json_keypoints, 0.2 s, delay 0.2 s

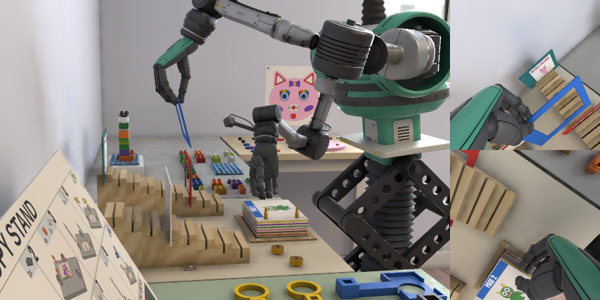R 361 79 69, 15 91 -38, 4 -39 -92, 11, tips 15 34 124, 21 60 125, 4 60 125, -13 60 121, -27 62 109. L 569 125 297, -17 -3 -99, -98 13 16, 0, tips 16 -40 124, 21 -54 125, 4 -53 125, -13 -51 121, -28 -51 109. Base. Camera 664 1334 391, -17 -97 -17, -99 17 1
{"right": {"points": [342.9, -30.0, 114.7, 360.3, 85.5, 83.0, 361.6, 73.2, 54.3], "thumb": [14.9, 33.8, 123.9], "index": [20.6, 60.4, 125.0], "middle": [3.7, 59.9, 125.1], "ring": [-12.9, 60.4, 121.2], "little": [-27.4, 62.1, 109.1]}, "left": {"points": [589.2, 129.5, 414.9, 559.4, 126.7, 298.3, 579.0, 124.0, 295.1], "thumb": [15.9, -40.5, 124.2], "index": [21.3, -54.4, 125.3], "middle": [4.3, -52.9, 125.0], "ring": [-12.8, -50.5, 121.5], "little": [-27.8, -51.2, 109.1]}, "base": [0.0, 0.0, 0.000]}

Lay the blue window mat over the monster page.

{"right": {"points": [350.8, -53.7, 139.6, 367.1, 65.8, 127.0, 377.1, 56.0, 94.9], "thumb": [14.9, 31.9, 124.1], "index": [20.7, 62.2, 125.0], "middle": [3.7, 61.6, 125.1], "ring": [-12.9, 61.7, 121.2], "little": [-27.4, 64.1, 109.1]}, "left": {"points": [548.0, 189.6, 372.7, 487.3, 186.9, 268.8, 505.2, 184.2, 260.3], "thumb": [16.8, -54.7, 118.7], "index": [20.1, -45.4, 122.2], "middle": [4.7, -49.9, 123.3], "ring": [-12.0, -48.8, 120.7], "little": [-27.7, -51.2, 109.2]}, "base": [0.1, 0.0, 0.000]}
